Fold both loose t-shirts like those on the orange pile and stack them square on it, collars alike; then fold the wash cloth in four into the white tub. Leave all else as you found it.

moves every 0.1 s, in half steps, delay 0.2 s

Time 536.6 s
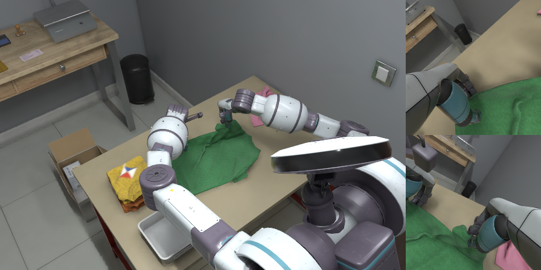C545 R512796568498600505461495592000t520545654i533560654m506561654e633770513 L462817555510597478538476411039t522472653i530412654m506412654e453735431

L477504489
L476500490
L476498490
L477500491
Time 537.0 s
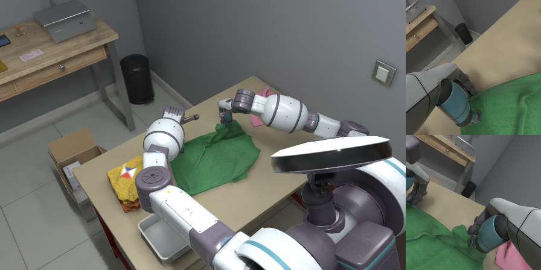C545 R512797568498600505461495592000t520545654i533560654m506561654e633770513 L457817553510597478538476411039t522472653i530412654m506412654e451735428

L481500493
L482500494
L484500495
L487500495
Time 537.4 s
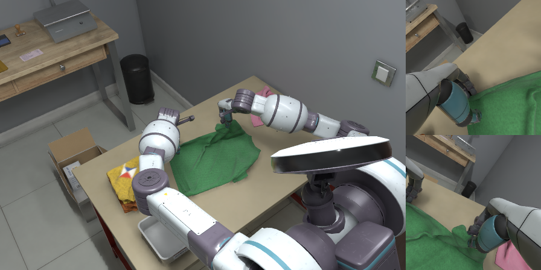C545 R512796568498600505461495592000t520545654i533560654m506561654e633770513 L452817552510597478538475411039t522472653i530412654m506412654e449735427

L492500498
hold
L500500500
L500500500499500502500
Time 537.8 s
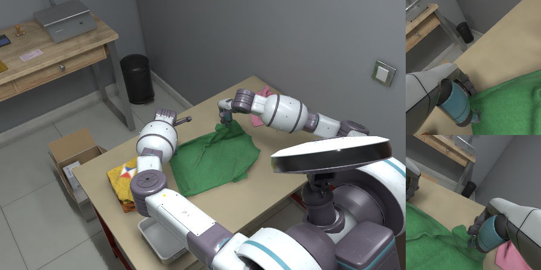C545 R512796568498600505461495592000t520545654i533560654m506561654e633770513 L450817551511597478538475411039t522472653i530412654m506412654e448735426

hold
hold
hold
R503496499 L501500503
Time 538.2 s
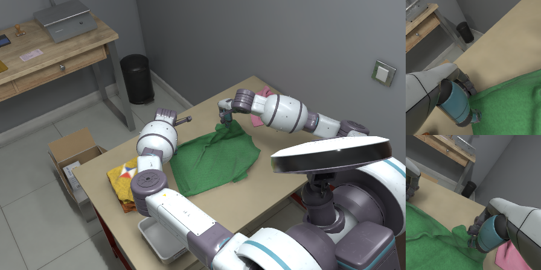C545 R512796568498600505461495592000t520545654i533560654m506561654e633770513 L450817551510597477538475411039t522472653i530412654m506412654e449735426

R505490499 L500498507
R510484499 L501498510
R510482499 L503498511
R510482499 L505500512
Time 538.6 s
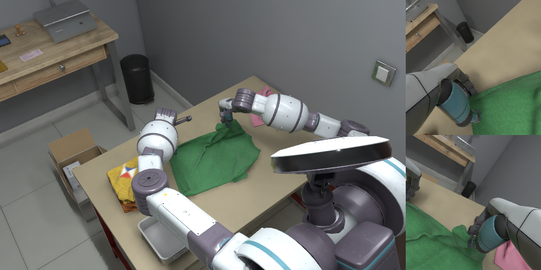C545 R513795568498600505461495592000t520545654i533560654m506561654e634769513 L450816552510597477538475411039t522472653i530412654m506412654e450735427

R510484499 L502500513
R513484498 L500500512
R511484497 L500500512
R508484498 L501500510
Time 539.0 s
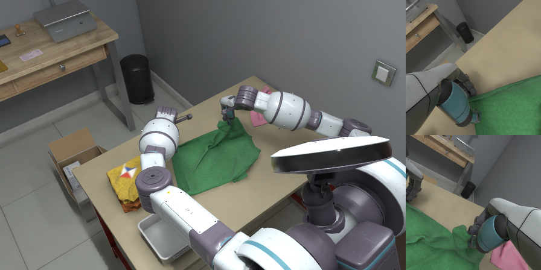C545 R516791568498600505462495592000t520545654i533560654m506561654e636768513 L451816555510597477538475411039t522472653i530412654m506412654e453736430

R507486500 L502500508
L501500505
hold
hold
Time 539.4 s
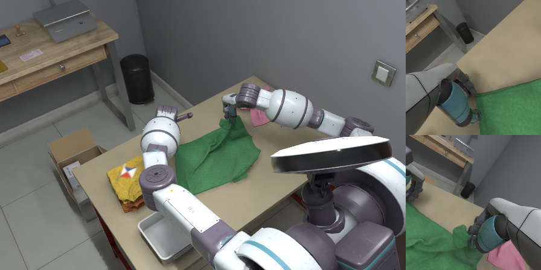C545 R517788568498600505461495592000t520545654i533560654m506561654e637766513 L451816556510597477538475411039t522472653i530412654m506412654e455736432

hold
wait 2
L504496500504504500500t500497500i500503500m500502500
L512494500508508502500t500495500i500505500m500504500
L516494496511512504500t500495500m500504500e470492476
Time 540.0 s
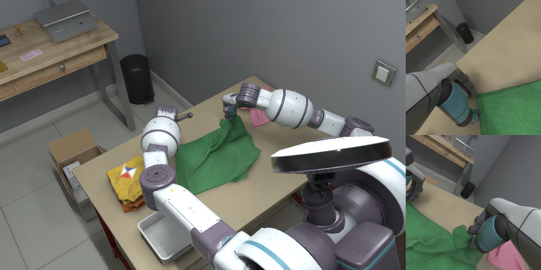C545 R517789568498600505461495592000t520545654i533560654m506561654e637767513 L451816556510597478538476411039t522472653i530412654m506412654e454736431

L521494496512516503500t499500500i500501500m500501500
L518496497514518504500t500494499i500503499m500501500
L520498498514518504500t500499500i500501500
L518500497514516504500t500498500i500501500
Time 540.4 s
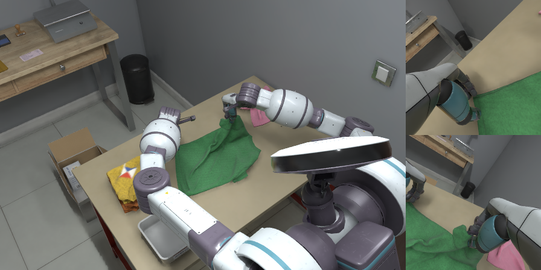C545 R517788568498600505461495592000t520545654i533560654m506561654e637766513 L455815556506599485530484406031t521468653i530416654m506415654e448735426

L515498497514516504500t500493498i500505499m500503499
L511504497512516503500t500501500i500499500m500499500
L511508497513514501500t500496499i500502500m500501500
L508516498513512501500t500505501i500498501
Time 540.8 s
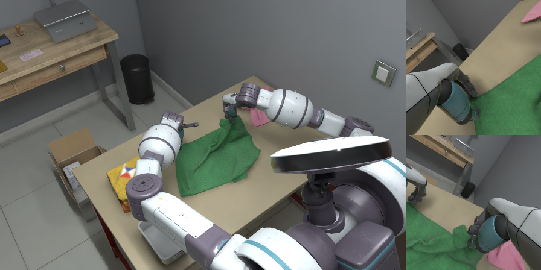C545 R517789568498600505461495592000t520545654i533560654m506561654e637766513 L458815556501600495518495402023t522462652i530420654m506417654e444737421

L505520499511508502500t500503501m500501501
L505518499506506501500
L503514499503502499500i500499500
L500508500
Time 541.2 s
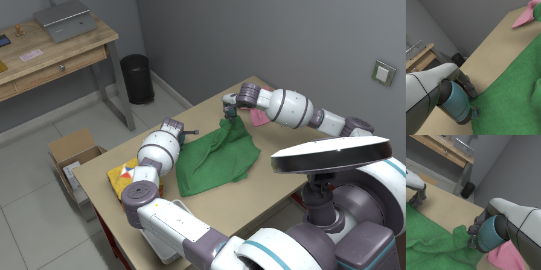C545 R517789568498600505461495592000t520545654i533560654m506561654e637767513 L460818556499600503510503401027t521466653i530419655m506417655e442740418

hold
hold
hold
hold
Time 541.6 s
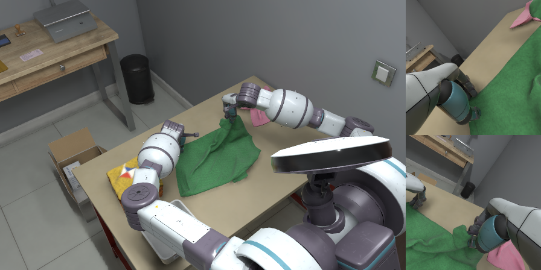C545 R517788568498600505461495592000t520545654i533560654m506561654e637766513 L460819556500600503510503401028t521466653i530418655m506417655e442741418

L499502497t500498500i500501500m500502500e497494501
L500502496t500495500i500505500m500506500
L500502493t500495500
Lt500495500i500505500m500506500
L500502496t500496500i500505500m500506500
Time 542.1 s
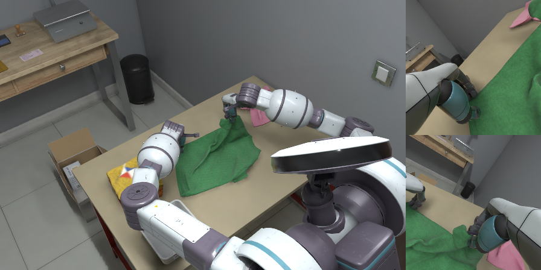C545 R517789568498600505461495592000t520545654i533560654m506561654e637767513 L460819555500600503510503401020t521462653i530422655m506422655e441740417

L502502497t500496500i500505500m500506500
R500500500 L500502496t500496500i500505500m500506500
L500502496t500496500i500505500m500506500
L500502496t500495500i500505500m500506500
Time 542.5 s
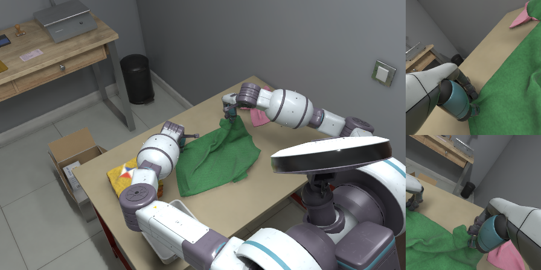C545 R517788568498600505461495592000t520545654i533560654m506561654e637767513 L460819554500600503510503401009t521457653i530427655m506429655e440740416

Lt500495500i500506500m500506499
L501502498t500495500i500506500m500506499
L501502498t500495500i500506500m500505500
Lt500494500i500507499
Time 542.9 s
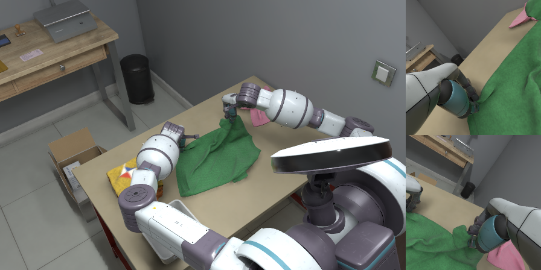C545 R517788567498600505461495592000t520545654i533560654m506561654e637767513 L460819553500600503510503401000t521453654i530433655m506437655e440740416

Lt500493499
Li500506498m500503498
Lt501490497i500509497m501504498
Lt501487496i499511497m501505498
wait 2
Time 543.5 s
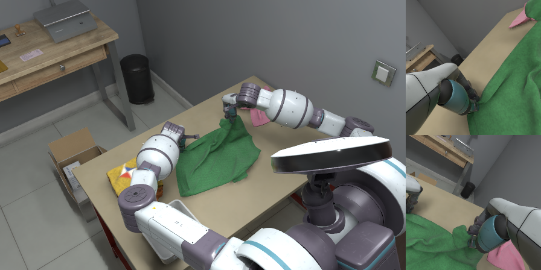C545 R517788567498600505461495592000t520545654i533560654m506561654e637767513 L460819553500600503510503401000t521453655i530435656m506438655e440740416

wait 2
R495506504 L494500499500498500500
R491510507502500501500 L489498498500494500500t502480493i499514495m500506496
R488514509 L482496499502492501500t503471489i499520492m501509495
R487516511502500501500 L479492499502490501500t503468487i499522491m501510494
R487518511502500501500 L479490497502488501500t503468487
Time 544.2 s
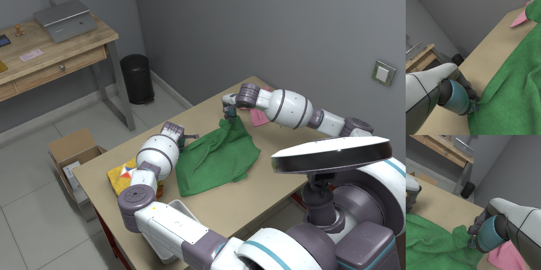C545 R516790568498600505462494592000t520545654i533560654m506561654e636767513 L459819553500600503513503401000t521453655i530436655m506439655e439740415

R488518512503500502500 L480490495502488501500
R489516510 L480492495502488501500
R489514510503500502500 L480492495503490499500
R488514509 L480494495503490499500
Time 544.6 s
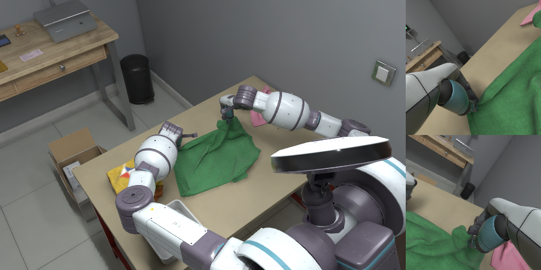C545 R513793571497600507462493592000t520545654i533560654m506561654e634769513 L454817552499600505521505402000t519453654i526437655m506439655e438739413

R488514509503500502500 L477494491502488501500e490492489
R489512510 L477494491503488502500e490492489
R492512509504500500500 L477494491503488502500
R493510508 L478498490503488502500
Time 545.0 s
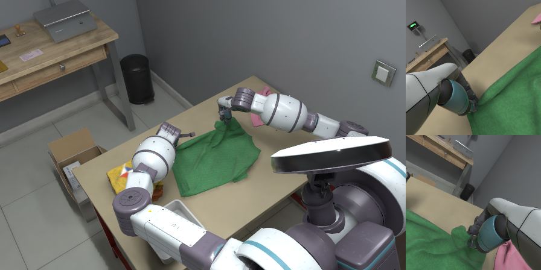C545 R511796573496600509462491592000t520545654i533560654m506561654e632771512 L450816551498600507529507404000t519453654i526438654m506439655e436738411

R491510507 L478498490503488502500
R493508508503500502500 L480498491502490501500
R494506506 L484498491502492501500
hold
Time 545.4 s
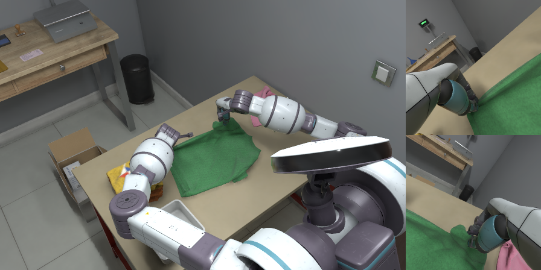C545 R509798575496599510462489592000t520545654i533560654m506561654e631772512 L445815550497600509536510407000t519453654i526438654m506439655e434739409

hold
hold
hold
hold
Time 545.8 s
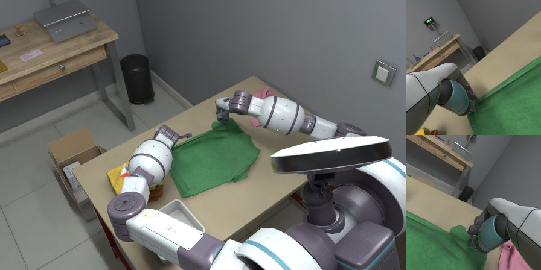C545 R509799575495599511462488592000t520545654i534560654m506561654e631772512 L444815549496599510539510408000t519453654i526438654m506439655e433739408

hold
R505500491502500501500 L500496496503500502500
R507500483505500503500 L504492493507500504500
R511502477508500502500e529500494 L507490488511500504500
R513506473510498503500 L508490486515500506500
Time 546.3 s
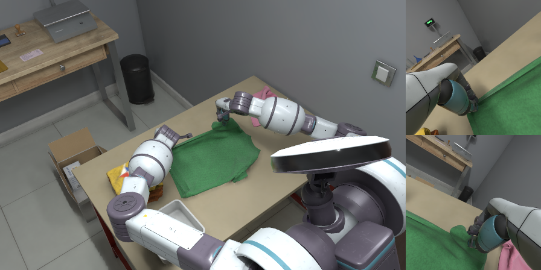C545 R509799574494599513462486591000t520545654i534560654m506561654e632773511 L444814548495599512539513409000t519453654i526438654m506439655e432739406

R514508471510498503500 L507494483515500506500e483512469
R513512470509500505500 L509500484515500506500e486516469
R513516473509500505500 L507500483517500507500e488520470
R512518472510500503500 L509500484517500507500
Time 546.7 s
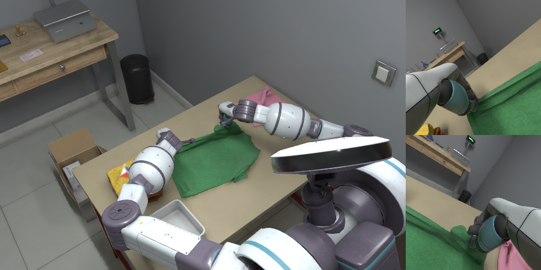C545 R512800568492598520462479590000t520545654i534560654m506561655e639774509 L445812546491597522538524411000t519453654i526438654m506439655e429742400

R512522472508500502500 L508502482515500506500
R511522474508500502500 L508504482515500506500
R510524478508500502500 L507504483515500506500
R510526478507500504500 L506506485513500505500
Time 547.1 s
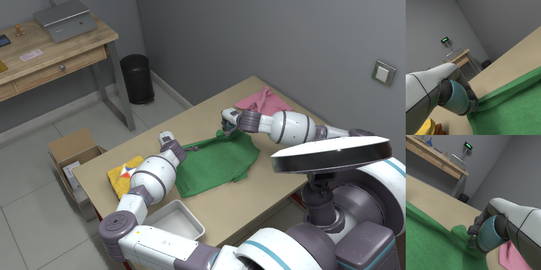C545 R515805562489596527463471588000t520545654i534560654m506561655e644776506 L447812542486593535536538415000t519453654i526438654m506439655e427747394

R509524480507500504500 L506508485511500504500
R508526479508500502500 L505508484511500504500
R507526481508500502500 L506510485512500507500
R507526483507500504500 L505510487510500506500e501526479
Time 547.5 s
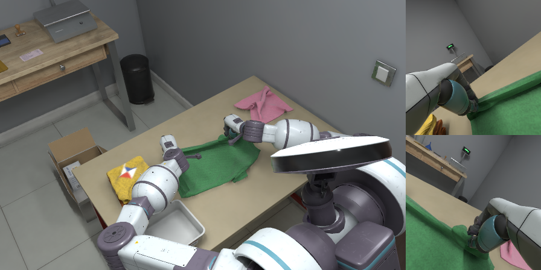C545 R516809559487594531463466587000t520545654i534560654m506561655e648779503 L448813540483589542535545418000t519453654i526438654m506439655e427754388

R507524488505500503500 L506510490510500503500e500520484
R506520490506500501500 L505506491508500502500
hold
L499504497
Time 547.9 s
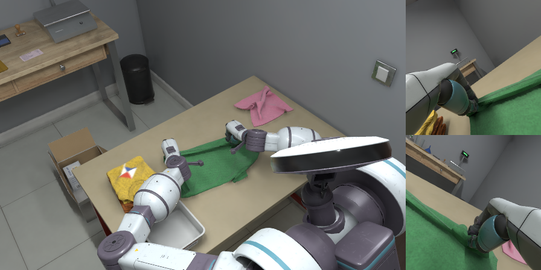C545 R518814556485592536464461585000t520545654i534560654m506561655e651782500 L449814537480586548533552421000t519453654i526438654m506439655e427758384

hold
R500502500
hold
hold
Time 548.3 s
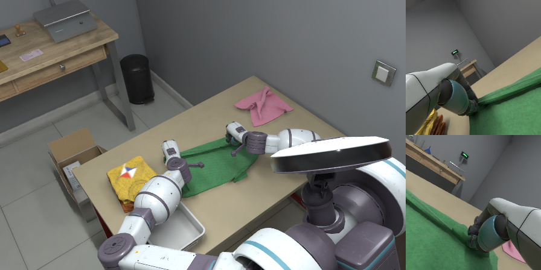C545 R518815556485592536464461585000t520545654i534560654m506561655e651782500 L449814537480585548533552421000t519453654i526438654m506439655e427759384

hold
L502500497
L503502490
R501502498e503494502 L505502487
R502502497 L505502487
L507502488
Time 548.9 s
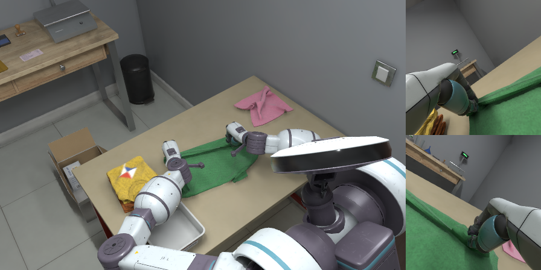C545 R518815556485592536464461585000t520545654i534560654m506561655e651782500 L450815536480585548533552421000t519453654i526438654m506439655e427759383

R501502498 L507506488
L504502493
hold
hold
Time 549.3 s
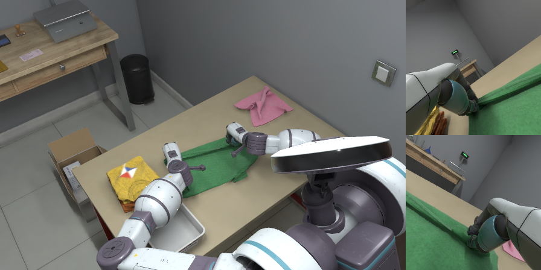C545 R518815555485592536464461585000t520545654i534560654m506561655e651782500 L451815534480585548533552421000t519453654i526438654m506439655e426760381

hold
R500500500492500498500t504527490i495486494m501494496 L499500502489500496500t505472489i502517493m500507496
R500500500482500494500t502511496i496500499m500506499 L499498502477500491500t503489495i503502499m500494499
R501498498479500492500t502491499i498519501m500515500 L502492501474500489500t503509498i504483501m500485500
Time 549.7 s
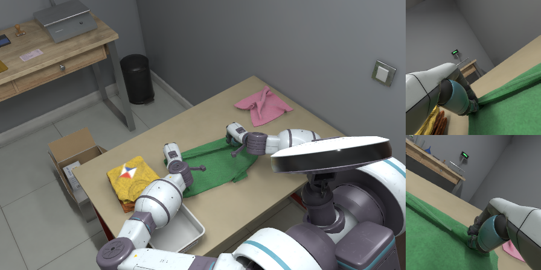C545 R518815555486593534464463585000t520545654i532561654m506562655e651781500 L451816533481587546534549420000t519453654i525439654m506439655e426759382

R503498495480500491500t503483500i500518500m500519500 L505496496473500487500t502516499i502479500m501480500e492440530
R503496490480500491500t503480500i500523499m500517499 L504494493471500486500t502521500i503477499m500485500
R504496489480500491500t500488500i500514499m500513500 L503492490470500487500t500512500i502487499m500488500
R506500485480500491500t500497500i500507500m500506501 L508498486474500489500t500504500i501495500
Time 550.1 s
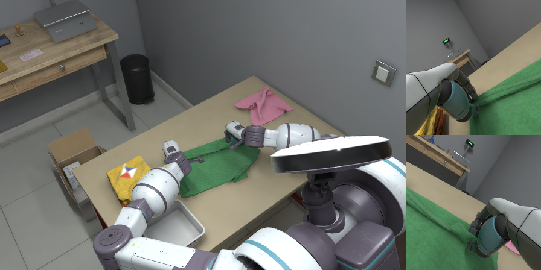C545 R519815553492598519462480590034t522530653i530584655m506583654e648779503 L452815532490596526538528412030t521469653i529416654m506419654e425747388

R507500483483500493500i500501500m500502501 L509498484478500490500
R509502480485500494500 L508500482480500491500
R510502476489500496500 L510500478483500493500t500499500
R511500474490500497500 L512500475489500496500e494478499
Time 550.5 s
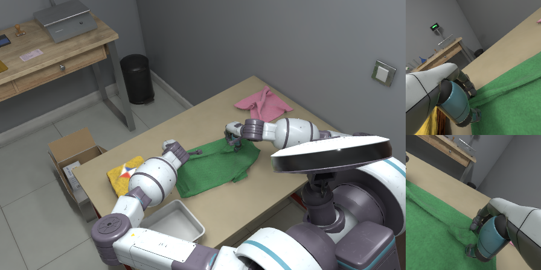C545 R520815550497600509461491592038t522529653i530587654m506587655e647778504 L453815528496599512539513409036t521470653i530414654m506414654e424741391

R512500472e511492502 L512498472490500497500e492484493
R513496473497500498500 L511494474e493490489
R512490475 L512490475
R511478477 L509478477
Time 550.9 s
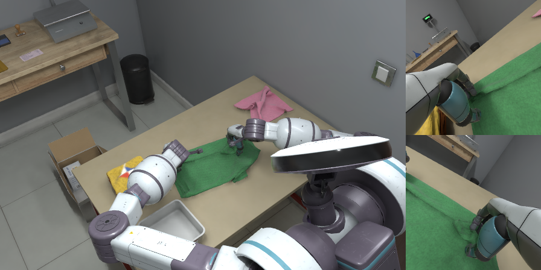C545 R523815544498600504461495592038t522529653i530587654m506587655e649776504 L456815522498600505539506408035t521470653i530414654m506414654e423738390

R507464481 L508464482
R506448485 L507446488
R503440490 L506440490e491464492
R503458495 L503458495
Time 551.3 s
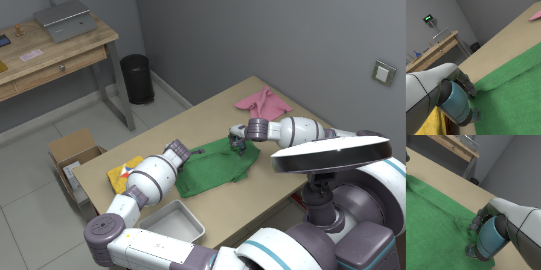C545 R525808540498600504461496592038t522529653i530587654m506587655e650775505 L458808518498600506539506408035t521470653i530414654m506414654e421735386

R501484498 L499484497
L500502500
hold
hold
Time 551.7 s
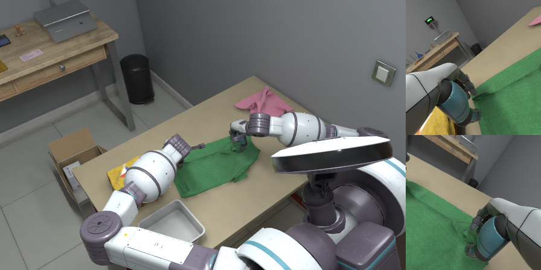C545 R525803539499600504461496592038t522529653i530587654m506587655e650773506 L458802517498600505539506408035t521470653i530414654m506414654e420731386

hold
R503500479507500504500m500501500 L503498490t500503500i500498500m500498500
R505500456517500507500 L507496481
R508502440524500510500 L512496472
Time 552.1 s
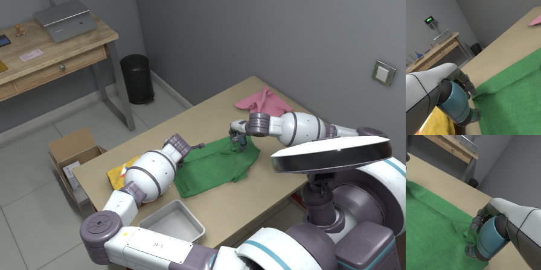C545 R525803538498600505461494592038t522529653i530587654m506587655e651773505 L458802517498600505539505408036t521470653i530414654m506414654e420731385

R510502436528498512500 L515494467
R510504439530498513500e529516478 L514494464
R510506443530500513500e525518477 L512492463e489492475
R508508451530500513500e521520475 L515494462498498499500e491490476
